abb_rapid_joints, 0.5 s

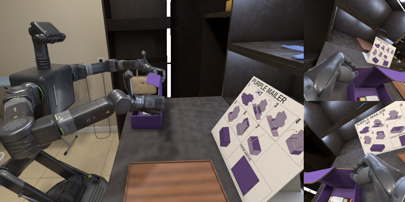R joints 91 56 -78 92 99 -29 62, 623 -157 163, 13 90 -42, 99 -14 0, 0, tips 15 40 123, 17 51 125, 6 45 63, -10 42 56, -22 41 51. L joints 91 55 -79 94 93 -27 69, 621 146 163, 14 -89 -42, -99 -16 0, 0, tips 15 -44 123, 17 -55 125, 7 -45 63, -10 -41 57, -22 -42 52. Torso joints 233. Base. Camera 664 -920 484, -9 92 -39, 100 8 -4
T_ROB_R: MoveAbsJ [90.8,55.8,-77.9,92.5,98.9,-28.6,62.4], vmax, fine, tool0;
T_ROB_R: g_MoveTo 0.0;
T_ROB_R: Set_thumb [15.3,39.9,123.2];
T_ROB_R: Set_index [16.9,51.2,125.0];
T_ROB_R: Set_middle [6.2,44.8,62.5];
T_ROB_R: Set_ring [-9.9,42.1,56.0];
T_ROB_R: Set_little [-21.9,41.4,50.9];
T_ROB_L: MoveAbsJ [91.5,55.4,-79.0,94.4,93.2,-27.5,69.0], vmax, fine, tool0;
T_ROB_L: g_MoveTo 0.0;
T_ROB_L: Set_thumb [15.2,-43.8,123.3];
T_ROB_L: Set_index [16.6,-55.2,125.0];
T_ROB_L: Set_middle [6.7,-44.7,63.1];
T_ROB_L: Set_ring [-10.3,-41.5,57.0];
T_ROB_L: Set_little [-21.7,-41.7,51.6];
Set_torso [233.0];
Set_base [0.0,0.0,0.0];

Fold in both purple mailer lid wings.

T_ROB_R: MoveAbsJ [92.4,58.5,-80.7,110.5,44.2,-39.4,124.3], vmax, fine, tool0;
T_ROB_R: Set_thumb [19.1,66.9,109.8];
T_ROB_R: Set_index [22.4,23.4,109.4];
T_ROB_R: Set_middle [6.2,44.8,62.3];
T_ROB_R: Set_ring [-10.0,42.2,56.0];
T_ROB_R: Set_little [-21.5,41.3,50.8];
T_ROB_L: MoveAbsJ [89.9,56.7,-77.5,111.6,41.8,-43.1,125.8], vmax, fine, tool0;
T_ROB_L: Set_thumb [19.4,-71.3,108.9];
T_ROB_L: Set_index [22.4,-27.6,110.3];
T_ROB_L: Set_middle [6.7,-44.7,62.9];
T_ROB_L: Set_ring [-10.5,-41.7,56.9];
T_ROB_L: Set_little [-21.3,-41.7,51.4];
Set_base [-0.1,0.0,0.0];
